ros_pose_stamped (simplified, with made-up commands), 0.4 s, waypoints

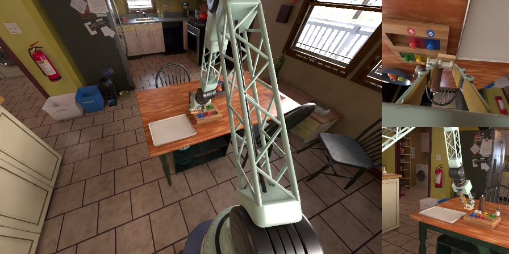R 899 -185 131, 63 -4 -77, 9 100 1, 51. Camera 55 180 838, 65 -26 -71, -37 -93 0
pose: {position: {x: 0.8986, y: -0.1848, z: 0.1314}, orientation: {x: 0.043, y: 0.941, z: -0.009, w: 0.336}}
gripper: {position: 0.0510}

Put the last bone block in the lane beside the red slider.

pose: {position: {x: 0.8689, y: -0.3344, z: 0.1241}, orientation: {x: 0.026, y: 0.952, z: -0.011, w: 0.305}}
gripper: {position: 0.0483}
